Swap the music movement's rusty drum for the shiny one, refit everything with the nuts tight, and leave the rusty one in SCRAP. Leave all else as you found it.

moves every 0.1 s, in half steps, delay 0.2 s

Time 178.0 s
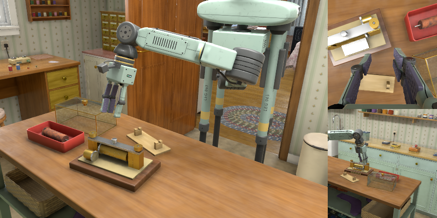C522 R455586471475593475431501572046e554544454

R443496594486494516500e416504527
R443496594486494516500
R445494594484494514500
R447494595484494514500
R448496587486496515500
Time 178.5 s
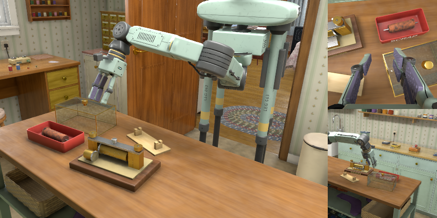C522 R440585497464584461427501569046e531541463

R455498575488496513500e426506550
R465498560489496511500e435516543
R475506545491498507500
R485514524496500504500
R493514511
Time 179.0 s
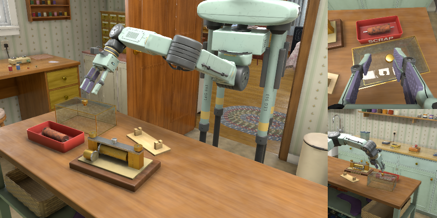C522 R429584516457575450424501565046e513541476

R498508504500500502500
hold
hold
hold
R491508493
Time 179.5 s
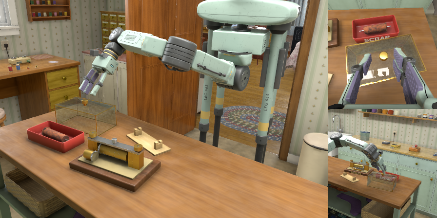C522 R428586517457574449424500565046e511542478

R484516486
R484524486
R487526490
R493524495502500500500
R498520498
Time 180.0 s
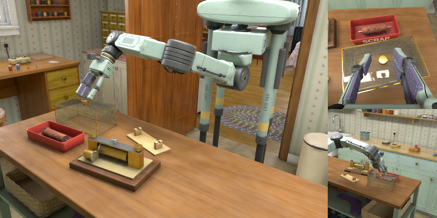C522 R425590515457574449424500565046e511544477

R502512500
hold
hold
R500500500500500500466
hold
hold
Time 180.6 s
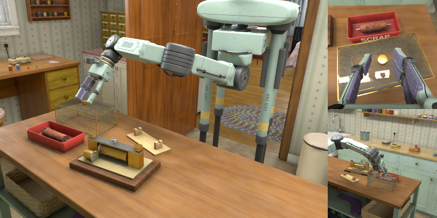C522 R425594514457575450424500565046e510546476

hold
hold
hold
hold
hold
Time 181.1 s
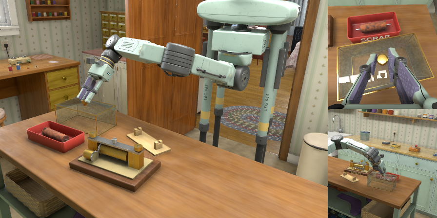C522 R424594514456575450424500565023e510546476

hold
hold
R500478496
R505456491
R515438472e532466488
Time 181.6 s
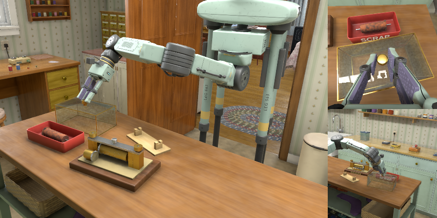C522 R425593514457575450424500565023e510546476

R526430453
R534432435
R541438422
R544448413
R547454411
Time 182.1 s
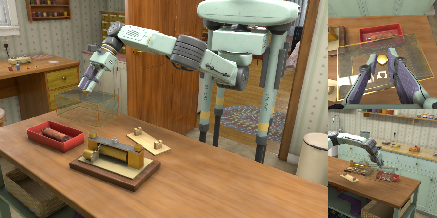C522 R429579505456575450424500565023e520540471

R546458413e579492463
R546462413e580494467
R549466407498500500500e582502469
R547474407e578512471
R549480405e578516473
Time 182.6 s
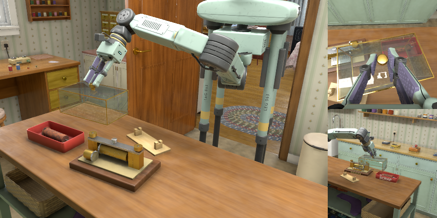C522 R442566481456575450424500566023e541538460

R551486403e577518477
R549492407e573522480
R549498407e570524484
R544506418e562528487
R539520428e552530490
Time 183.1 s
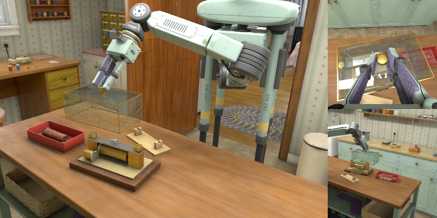C522 R457562453456575450425500566023e566544452

R526542449e539534490
R518564468e529540489
R507574489e519538490
R502570498e511532493
R500556502
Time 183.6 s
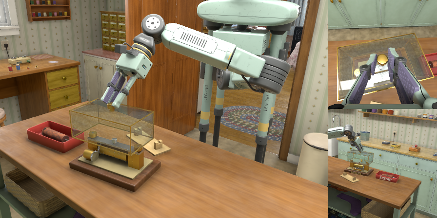C522 R464573438456575450425500566023e576554450

R500536502
R500514502
hold
hold
hold
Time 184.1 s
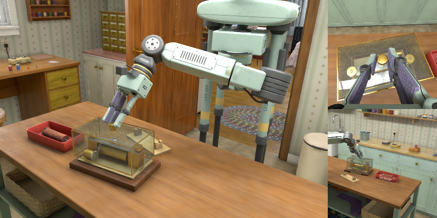C522 R464584438456575450425500566023e577558449

R502500500
R502504500
R502508500
R502510500
R502510500
R502508500
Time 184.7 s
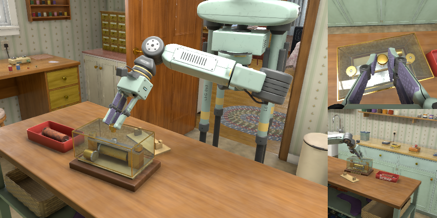C522 R465585438456575450425500566023e578559449

R500508500
R500508500
R500506502
hold
hold
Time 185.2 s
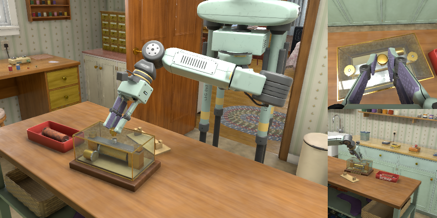C522 R465588438456575450424500566023e578561448

R500502500500502498527
hold
R500502500500500500500
hold
hold
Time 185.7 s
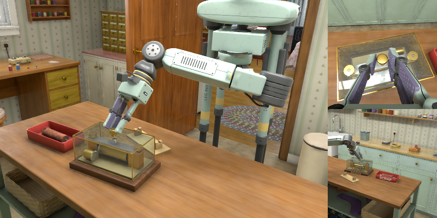C522 R465588438456575450425500566032e578561448

hold
R500498500
R502482502
R504464504500500500530
R513448514
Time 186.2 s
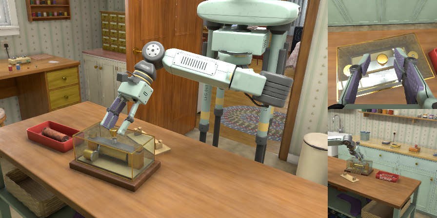C522 R465588438456575450425500566050e578560449

R523440527
R536442540e519464510
R541452547e525466511
R539460543
R534468536
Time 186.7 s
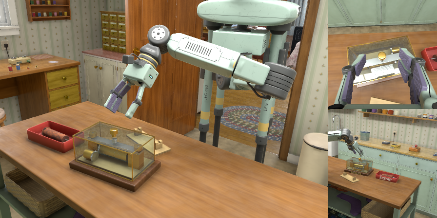C522 R471574445456575450425500566077e582552451

R527478529
R516486520
R507492507
hold
R500500500
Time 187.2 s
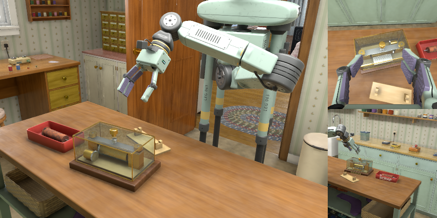C522 R478567453456575450425500566080e585549452

hold
hold
hold
hold
hold
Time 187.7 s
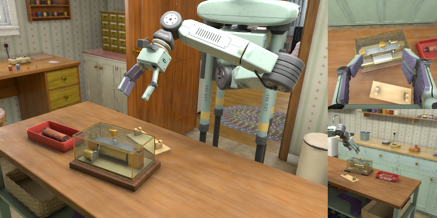C522 R478567453456575450425500566080e585549452

hold
hold
hold
hold
hold
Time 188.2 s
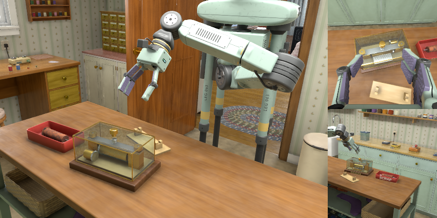C522 R478567453456575450425500566080e585549452

done
